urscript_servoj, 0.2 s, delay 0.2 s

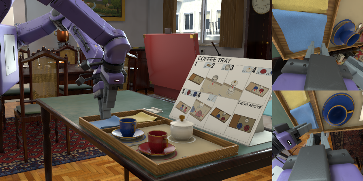R joints 147 31 11 104 1 -61 9, 481 -238 124, -8 35 -94, 21 -91 -35, 24. L joints 118 -12 48 79 -28 -43 86, 478 -158 55, 7 -32 -95, 21 -92 33, 24. Torso joints 693. Base. Camera 376 -1289 342, 18 97 -17, 98 -19 0
servoj([2.5727, 0.5458, 0.1947, 1.8174, 0.0112, -1.0721, 0.1506]) # right
rq_move(190) # right
servoj([2.0626, -0.2152, 0.8399, 1.3756, -0.4921, -0.7556, 1.5001]) # left
rq_move(190) # left
set_torso([0.693])
set_base([0.000, 0.000, 0.0000])

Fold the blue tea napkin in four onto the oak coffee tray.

servoj([2.6830, 0.5611, 0.1640, 1.8621, 0.0345, -1.1436, 0.1872]) # right
servoj([2.2687, -0.0820, 0.9034, 1.5977, -0.4411, -0.7948, 1.5478]) # left
set_base([0.000, 0.000, 0.0002])
